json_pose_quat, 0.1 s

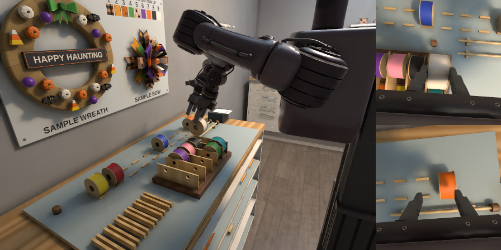R 658 -326 143, 42 0 -91, 0 -100 0, 60. L 490 -93 199, 42 0 -91, -1 -100 0, 40. Base. Camera 72 709 527, 47 -80 -37, -87 -50 -3
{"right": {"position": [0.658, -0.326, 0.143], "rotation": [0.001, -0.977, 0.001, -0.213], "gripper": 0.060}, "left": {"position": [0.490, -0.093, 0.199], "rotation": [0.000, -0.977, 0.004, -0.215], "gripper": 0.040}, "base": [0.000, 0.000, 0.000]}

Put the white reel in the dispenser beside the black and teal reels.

{"right": {"position": [0.680, -0.345, 0.133], "rotation": [0.000, -0.977, 0.001, -0.215]}, "left": {"gripper": 0.031}}
